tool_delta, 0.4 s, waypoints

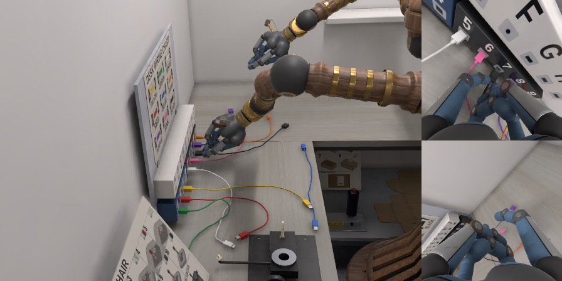R 130 717 1915, -77 63 8, 62 78 -7, 0, tips 0 27 137, 22 0 179, 0 -26 93, -23 1 179. L -72 902 1537, -74 67 6, -67 -75 4, 0, tips 0 -26 137, 13 -5 177, 0 26 95, -13 -3 176. Base. Camera 962, -3 49 87, 100 6 0

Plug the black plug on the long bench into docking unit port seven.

R500500500t500508484i500500499m500501517r499501500 L500505504500500500500t500492485i480501487m500499516r520500487 B500500500
